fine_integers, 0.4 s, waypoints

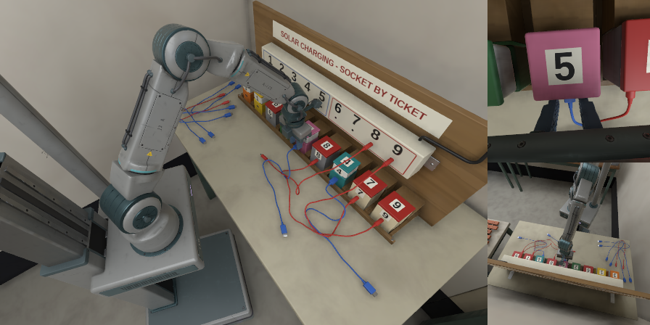R 580 186 68, 12 4 -99, 33 -95 0, 27. Base. Camera 314 -368 784, 7 60 -80, 96 -25 -10
58032,18623,6845,-30703,-5128,-1962,2678,0,0,0

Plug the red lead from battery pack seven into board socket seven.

53786,17625,9717,-29601,-9131,-1774,2678,7,0,0
